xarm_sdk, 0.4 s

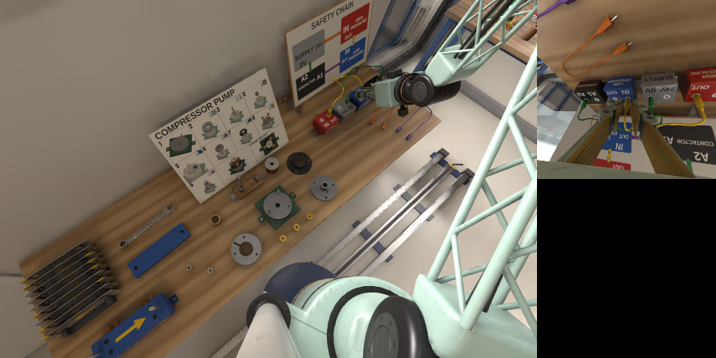R 826 177 100, 52 43 -74, -67 74 -4, 22. Base. Camera 34 234 840, 37 17 -92, 41 -91 0
arm.set_servo_cartesian([826.2, 176.6, 99.7, -176.6, 42.0, -135.4])
arm.set_gripper_position(108)
base.move(0.0, 0.0, 0.0)

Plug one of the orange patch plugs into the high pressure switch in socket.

arm.set_servo_cartesian([809.6, 165.1, 132.1, -174.4, 29.1, -142.2])
base.move(-0.1, 0.1, 0.0)
